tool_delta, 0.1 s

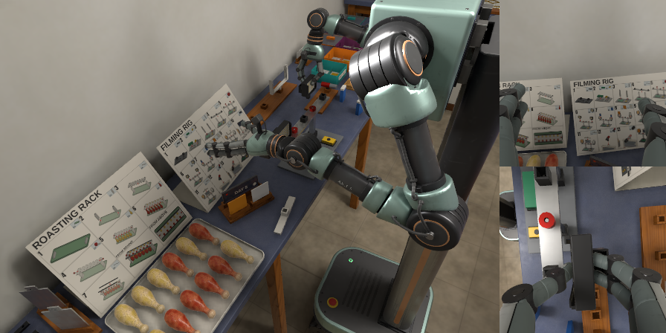R 153 771 1257, -17 96 -21, -82 -2 57, 16, tips 0 -16 145, 12 17 146, -12 17 146. L -125 617 761, -81 18 56, 59 11 80, 126, tips 0 75 145, 12 -74 147, -12 -74 147. Base. Camera 1000, -8 69 72, 99 11 0

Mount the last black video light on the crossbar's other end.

R495468470500500500486t500525488i500480491m500479491 L500500500500500500500 B500500500
